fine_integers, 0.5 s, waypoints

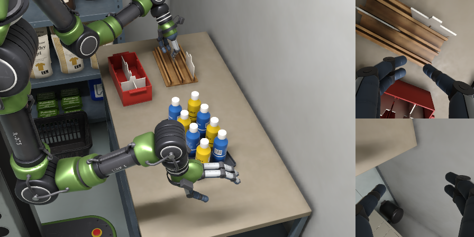R 524 -287 238, 78 -11 -62, 61 -9 78, 100, tips 0 -59 146, 12 58 147, -12 58 147. L 550 460 136, 12 9 -99, 44 -90 -3, 27, tips 0 23 145, 12 -22 147, -12 -22 147. Base. Camera 249 -890 1153, 17 68 -71, 98 -22 3
52392,-28732,23807,17787,15420,7467,9961,0,-5851,14583,1152,5816,14664,-1151,5823,14692,55031,45963,13649,-29924,-6961,-2117,2717,0,2258,14526,1152,-2152,14713,-1151,-2186,14662,0,0,0

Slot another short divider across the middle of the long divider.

52389,-28794,23790,17846,15448,7425,9999,0,-5966,14593,1152,5782,14745,-1151,5788,14667,61554,48557,12663,-23954,-20328,-31,2721,0,2264,14522,1152,-2162,14708,-1151,-2196,14657,-58,37,1
